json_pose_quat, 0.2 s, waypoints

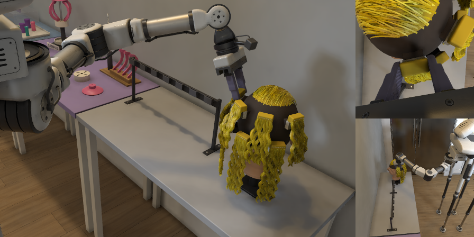R 823 -56 306, 14 -40 -91, -94 -33 0, 40. Base. Camera 92 -644 739, 56 66 -50, 78 -62 6
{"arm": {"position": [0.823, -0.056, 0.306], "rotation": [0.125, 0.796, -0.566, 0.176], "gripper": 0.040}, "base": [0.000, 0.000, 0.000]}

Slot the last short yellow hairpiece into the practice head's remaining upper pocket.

{"arm": {"position": [0.823, -0.056, 0.305], "rotation": [0.126, 0.793, -0.569, 0.176], "gripper": 0.060}}
